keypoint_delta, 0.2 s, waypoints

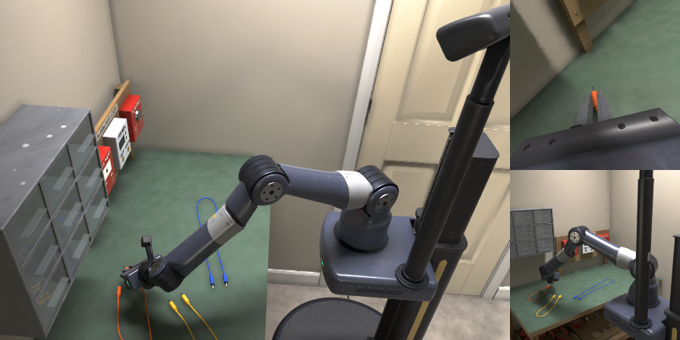R -314 1006 851, -61 59 53, 68 3 73, 11. Base. Camera 1065, 3 60 80, 100 -4 0

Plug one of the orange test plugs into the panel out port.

R496472548491493492474494479 B500500500
